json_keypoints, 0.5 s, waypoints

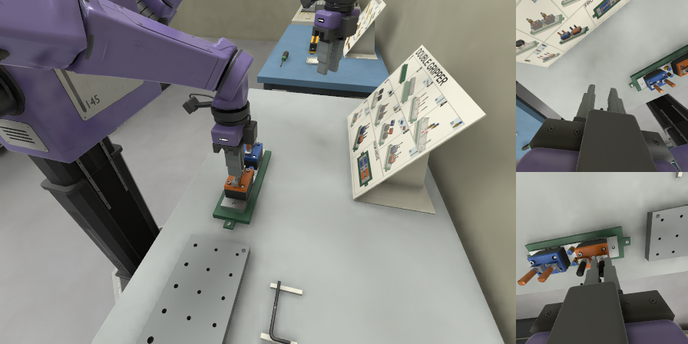R 425 -42 121, 0 0 -100, 4 -100 0, 12. L 580 246 252, 0 0 -100, -67 -75 0, 26. Base. Camera 580 -408 471, -20 71 -68, 96 27 0
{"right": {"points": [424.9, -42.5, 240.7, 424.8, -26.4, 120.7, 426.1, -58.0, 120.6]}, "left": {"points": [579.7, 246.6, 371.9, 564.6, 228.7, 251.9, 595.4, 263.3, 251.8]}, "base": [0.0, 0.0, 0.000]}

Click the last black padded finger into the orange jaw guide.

{"right": {"points": [424.3, -42.4, 220.3, 424.5, -32.1, 100.4, 425.3, -52.1, 100.3]}, "left": {"points": [579.6, 246.4, 371.9, 564.6, 228.6, 251.9, 595.4, 263.2, 251.9]}}
